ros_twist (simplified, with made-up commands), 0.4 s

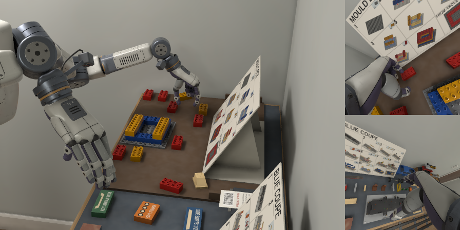R 621 -65 1224, 0 0 -100, 100 0 0, 96, tips 15 -12 123, 21 106 124, 4 106 125, -13 107 122, -28 104 102. L 251 734 954, 0 -1 -100, -87 -50 1, 28, tips 15 -17 124, 15 -76 125, 6 -44 74, -10 -41 66, -21 -39 60. Base. Camera 1239 -588 1742, -56 70 -45, 77 63 2

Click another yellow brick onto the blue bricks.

right_twist: {linear: {x: 0.000, y: 0.000, z: 0.000}, angular: {x: 0.00, y: 0.00, z: 0.00}}
right_gripper: {position: 0.096}
right_thumb: {thumb_x: 0.000, thumb_y: 0.000, thumb_z: 0.000}
right_index: {index_x: 0.000, index_y: 0.000, index_z: 0.000}
right_middle: {middle_x: 0.000, middle_y: 0.000, middle_z: 0.000}
right_ring: {ring_x: 0.000, ring_y: 0.000, ring_z: 0.000}
right_little: {little_x: 0.000, little_y: 0.000, little_z: 0.000}
left_twist: {linear: {x: -0.018, y: 0.202, z: -0.036}, angular: {x: 0.01, y: 0.00, z: 0.06}}
left_gripper: {position: 0.028}
left_thumb: {thumb_x: 0.000, thumb_y: 0.000, thumb_z: 0.000}
left_index: {index_x: 0.000, index_y: 0.000, index_z: 0.000}
left_middle: {middle_x: 0.000, middle_y: 0.000, middle_z: 0.000}
left_ring: {ring_x: 0.000, ring_y: 0.000, ring_z: 0.000}
left_little: {little_x: 0.000, little_y: 0.000, little_z: 0.000}
cmd_vel: {linear: {x: 0.000, y: 0.000}, angular: {z: 0.000}}
